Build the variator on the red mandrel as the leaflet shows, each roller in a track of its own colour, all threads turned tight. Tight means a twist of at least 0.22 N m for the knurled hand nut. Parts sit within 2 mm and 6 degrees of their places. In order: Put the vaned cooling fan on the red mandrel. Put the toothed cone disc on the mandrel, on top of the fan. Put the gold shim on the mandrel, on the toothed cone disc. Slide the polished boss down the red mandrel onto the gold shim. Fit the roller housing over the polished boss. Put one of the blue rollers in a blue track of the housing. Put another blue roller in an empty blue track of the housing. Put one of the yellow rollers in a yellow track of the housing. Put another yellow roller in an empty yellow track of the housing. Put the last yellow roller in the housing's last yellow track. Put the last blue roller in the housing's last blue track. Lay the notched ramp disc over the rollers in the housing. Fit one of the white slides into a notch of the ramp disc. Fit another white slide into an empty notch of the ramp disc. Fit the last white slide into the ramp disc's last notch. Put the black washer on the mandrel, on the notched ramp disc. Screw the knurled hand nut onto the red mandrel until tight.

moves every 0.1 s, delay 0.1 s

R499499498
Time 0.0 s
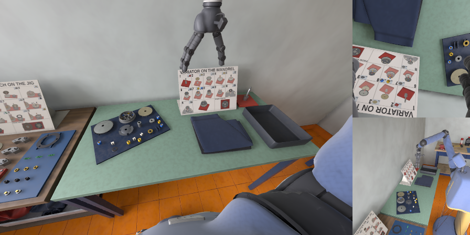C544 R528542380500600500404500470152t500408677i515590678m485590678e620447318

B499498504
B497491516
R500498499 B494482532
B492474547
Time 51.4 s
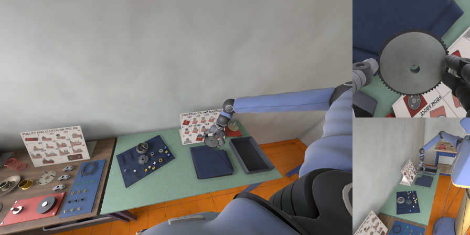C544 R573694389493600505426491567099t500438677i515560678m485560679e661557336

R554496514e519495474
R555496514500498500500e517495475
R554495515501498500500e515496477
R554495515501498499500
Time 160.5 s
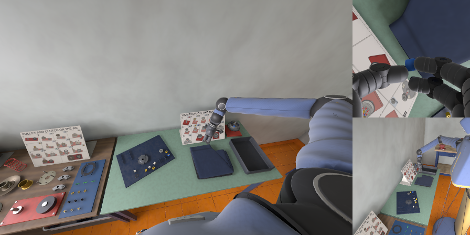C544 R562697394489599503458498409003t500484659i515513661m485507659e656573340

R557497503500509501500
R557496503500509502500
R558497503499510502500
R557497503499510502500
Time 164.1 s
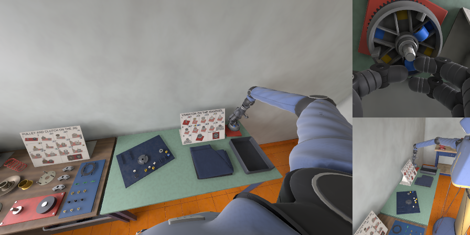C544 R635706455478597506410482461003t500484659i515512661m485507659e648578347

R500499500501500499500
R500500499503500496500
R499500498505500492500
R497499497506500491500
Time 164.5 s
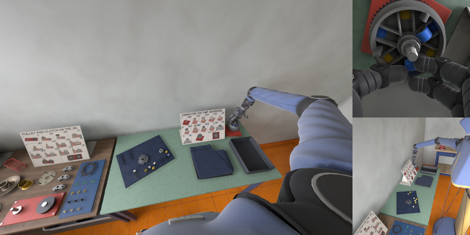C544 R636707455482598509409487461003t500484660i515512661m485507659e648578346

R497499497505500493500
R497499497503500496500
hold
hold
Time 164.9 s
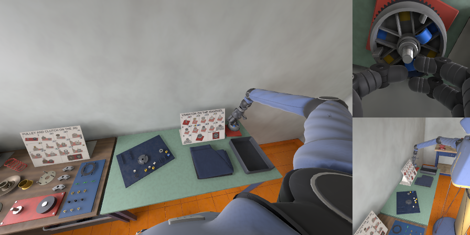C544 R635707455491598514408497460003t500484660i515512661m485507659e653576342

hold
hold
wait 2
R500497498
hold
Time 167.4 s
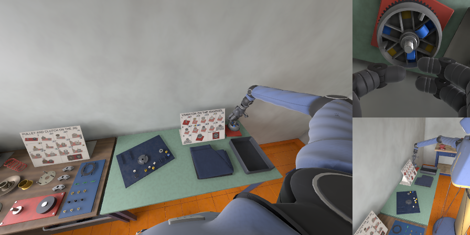C544 R635699455490598515408497460014t500481659i515517660m485517660e656573340

hold
R499497499
hold
hold
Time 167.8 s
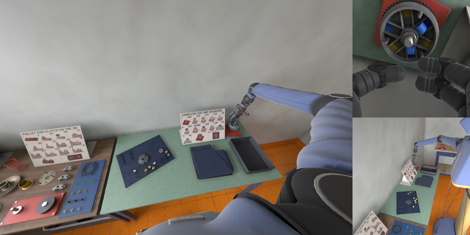C544 R635696455490598515408497460014t500481659i515517660m485517660e656572340

R499492491t500494499i500506500m500507500
R499488481500502500500
R501489466499504500500t500495500
R501493453499505500500
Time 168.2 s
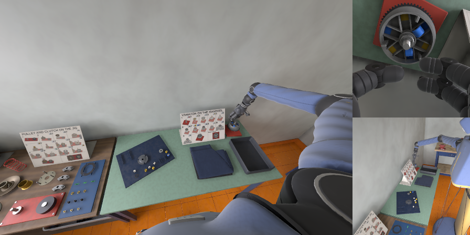C544 R635694451491598515408497461021t500477658i515521660m485521660e659570336

R501496445498506501500
R500496442498506501500
R499496442498506501500
R498496443498506501500
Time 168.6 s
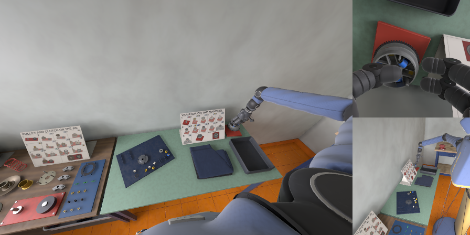C544 R636692431492599514405497469026t500475659i515523660m485524660e671565321

R493497443498507501500
R486497445498508501500
R474497450498508501500
R464498456497508501500
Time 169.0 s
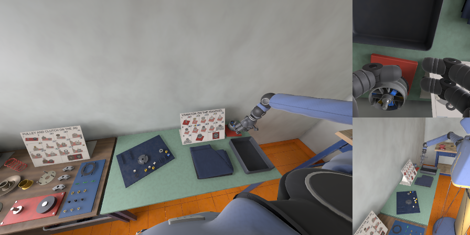C544 R633691408493599513402496479026t500475659i515523660m485524660e679559306

R454499467497508501500
R448499477497508501500
R444500487498508501500e489509523
R442500493498507501500
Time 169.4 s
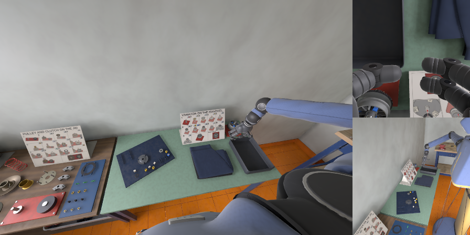C543 R616691394494599511401495491026t500475659i515523660m485524660e680559306

R443499498499506500500
R442500497498506500500
R441500498498506500500
R441500497499506500500
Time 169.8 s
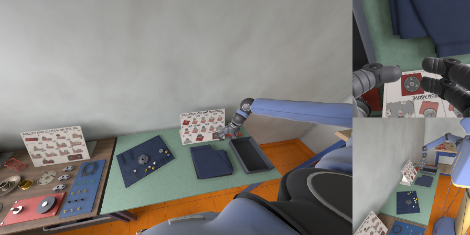C544 R592692391494599509400494501026t500475659i515523660m485524660e673565318

R442500497499506500500e474515536
R441499498499507500500
R441499499499507500500
R441500498499506500500
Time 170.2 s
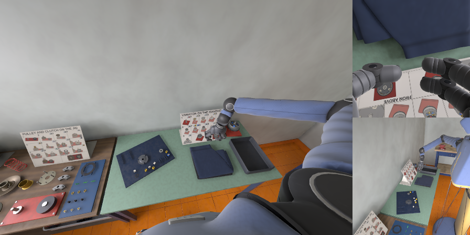C544 R569692391495600508401494511026t500475659i515523660m485524660e662572334

R442500498499506500500
R442500497499506500500e461515535
R441500496499507500500e457507538
R441501495499507500500e453494541
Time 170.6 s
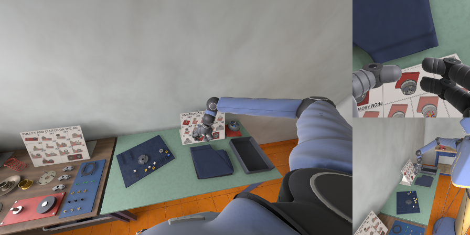C544 R545693390496600507402495520026t500475659i515523660m485524660e646580349

R443503493499506500500e453492538
R442504490499506500500e451492536
R444506486499507500500e448495533
R446507484499507500500e450503527
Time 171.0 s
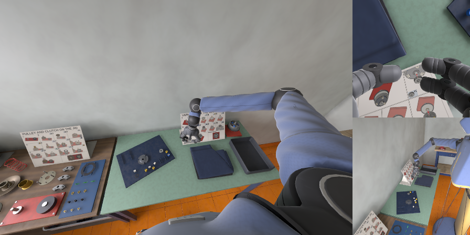C544 R521695387497600505405495530026t500475659i515523660m485524660e625578365

R446510481499506500500e449506524
R447513477499506500500e447503523
R449513475499507500500e450508518
R451515473499507500500e452516513
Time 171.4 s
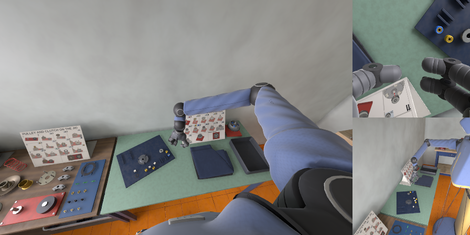C544 R500699379498600504408496539026t500475659i515523660m485524660e603578377

R453516471499506500500e454520509
R453517470499506500500e451518508
R453516470499506500500e446507509
R453516471500506500500e446507507
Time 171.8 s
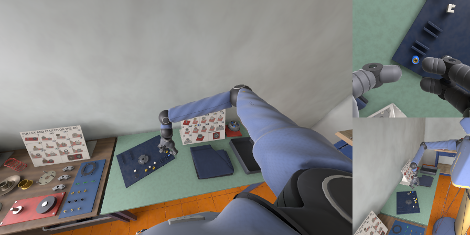C544 R480707368499600502412498548026t500475659i515523660m485524660e581585381

R453516471500506500500e447515502
R455517470499506500500e452520498
R453517470499507500500
R454517470499507500500
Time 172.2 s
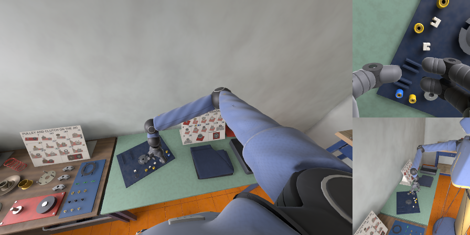C544 R461714356500600501417499555026t500475659i515523660m485524660e558590383

R456516471500506500500
R460514474500505500500e459518490
R468510480500504500500e468513492
R477507485500503500500e479509494
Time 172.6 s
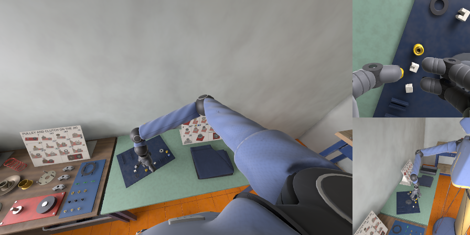C544 R443721345500600500422500563026t500475659i515523660m485524660e538599379

R488503491
R496500497
hold
hold
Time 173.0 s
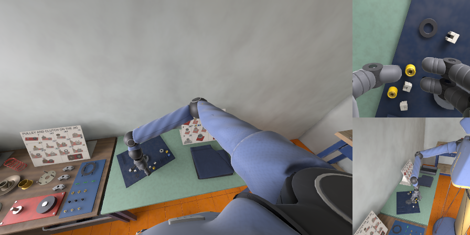C544 R438724341501600500424501565026t500475659i515523660m485524660e532601377

hold
hold
R499499499
R499500500
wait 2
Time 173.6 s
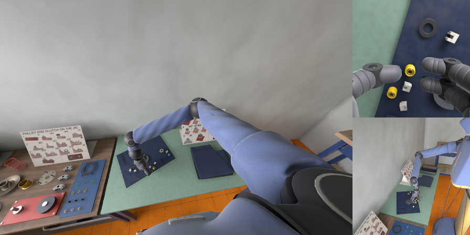C544 R437724341500600500424500565026t500475659i515523660m485524660e532601377

hold
R500508499
R500517499
R500521499
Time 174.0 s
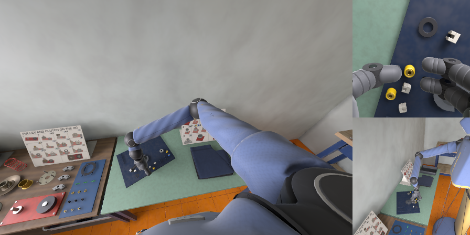C544 R438726341501600500424500565026t500475659i515523660m485524660e532602377

R500517499
R500510498
hold
R500501499
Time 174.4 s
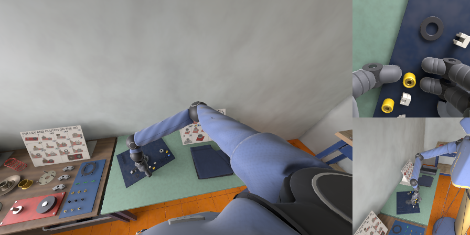C544 R437732341500600500424500565026t500475658i515523659m485524659e531607375

Ri500501501m500500501
Rt500505501i500497501m500496501
Ri500496501
Rt500505500m500495500
Rt500504500i500495500m500495500
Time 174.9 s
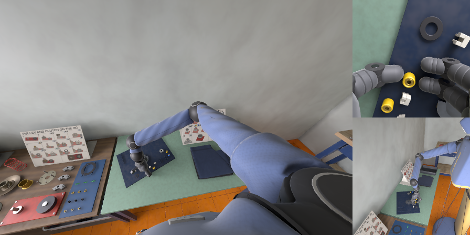C544 R437732342500600500424500565020t500479659i515521660m485521660e532606375

Ri500495500m500495500
Rt500503500i500495500m500495500
Rt500503500i500495500m500495500
Rt500503500i500495500m500495500
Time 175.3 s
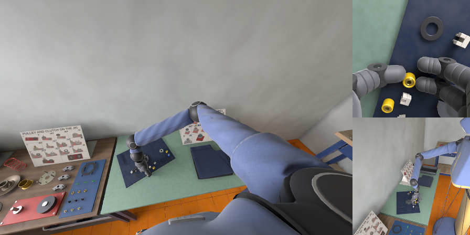C544 R437732341500600500424500565013t500481659i515517660m485516660e532607375

Rt500499500i500495500m500499500
Ri500495500
Ri500495500m500501500
Ri500495500m500501500
hold
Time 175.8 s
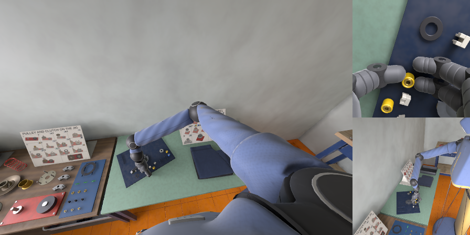C544 R437732341500600500424500565010t500481658i515511660m485515660e532607375

Rt500502500i500501500m500498500
Rt500504499i500501500m500497499
Rt500505498i500500499m500495498
R501500499500500501500
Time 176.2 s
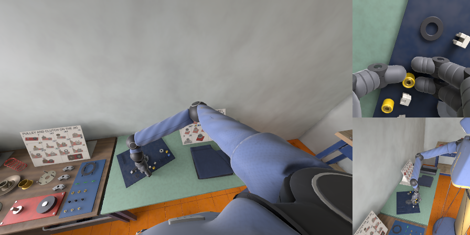C544 R437732341500600500424500565008t500482658i515509659m485515660e532607375

R502494500497500506500t500504498i500498499
R503487501495501511500i500498499e545496507
R503486501494504518500m500495499e564495507
R501490499493507524500e580505500
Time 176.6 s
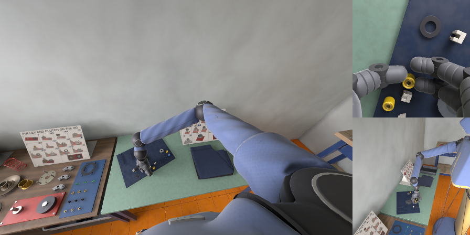C544 R438729342490599496425495566006t500483658i515508658m485515659e541606376

R500494498493509527500e590519488
R500496498492510529500e593528477
R499498499491510530500e590533468
R498499499490511533500t500505498i500499500m500495498
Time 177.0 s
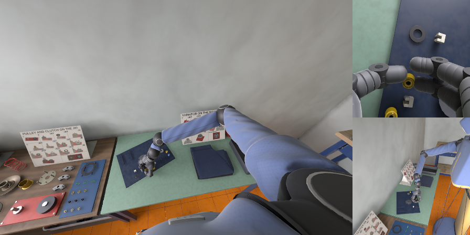C544 R436727341455589489439478576005t500483658i515507658m485514660e571611373

R497499499488511536500e577541451
R499499499487510535500
R499499500488509533500
R498501500490507527500e525534462
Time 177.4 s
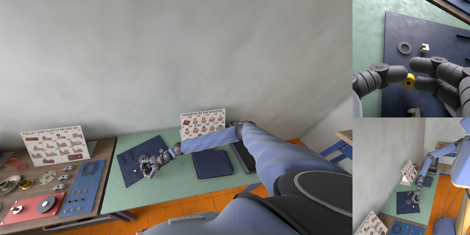C544 R434726341419557485462470588004t500484658i515506658m485514660e599626357

R499504499492505521500
R498507499495503513500
R500510498
R500508499
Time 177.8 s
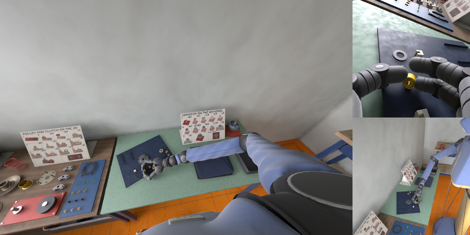C544 R433726342407535485475472593004t500484658i515506658m485515660e606637345

Rt500503499m500493497
hold
R499504499500500500500
Rm500495498
Rt500501500m500498500
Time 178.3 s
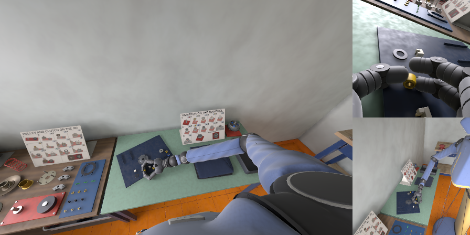C543 R433727342407534486475471592004t500485657i515506658m485515660e605638345

Rt500499500i500501500m500501500
Rt500498500i500502500m500502500
Rt500496500i500504500m500503500
Rt500495500i500505500m500505501
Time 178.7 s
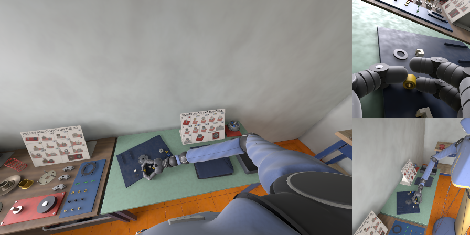C543 R433727342407534486475471592006t500483657i515507658m485516659e605639345

Rt500491502i500513501m500509501
Rt500491503i500512502m500511502
Rt500491503i500510502m500511503
Rt500491503m500502501
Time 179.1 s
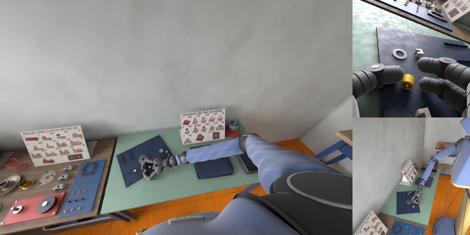C543 R433727342407534486475472593022t500478657i515519659m485524660e605639345

Rm500497500
R500495497503499496500t500492502
R500487496506498491500i500501500
R499485498513494486500t500497501e495471527
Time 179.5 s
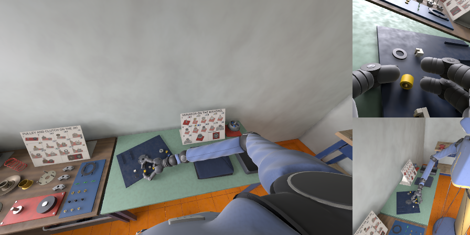C544 R433726342409538485473471592029t500471659i515522660m485523660e606637345

R500489499520489482500t500505500e485466534
R499493499525484478500t500506499e475467536
R499494497527480475500t500506499e462464540
R499493498527477474500e446459545
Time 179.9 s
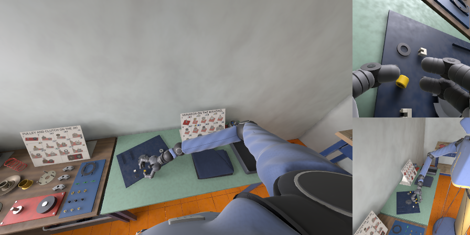C544 R433723341424564487450456575026t500474659i515523660m485523660e601626357

R499493498525475473500e431455546
R499495498521474473500e420455541
R498494499518474473500e411456535
R499495499515475473500e408459526
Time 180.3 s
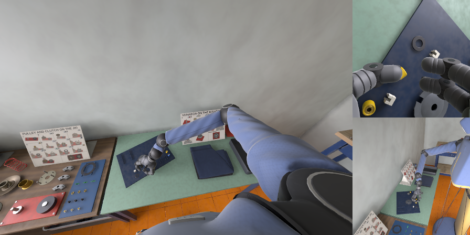C544 R435723340455589492415460536024t500476659i515523660m485523660e576610373

R499496499512475474500e406463517
R498496499509475475500e407465509
R499496499507479479500
R499496499505485483500
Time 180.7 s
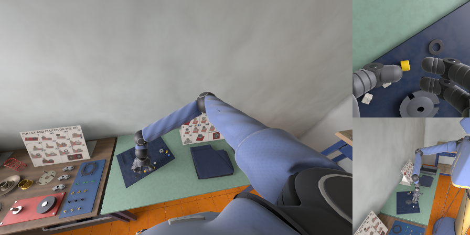C544 R436722340488599497401488498024t500476659i515523660m485523660e542595381

R500497499502492490500
R500498498501497495500
hold
hold
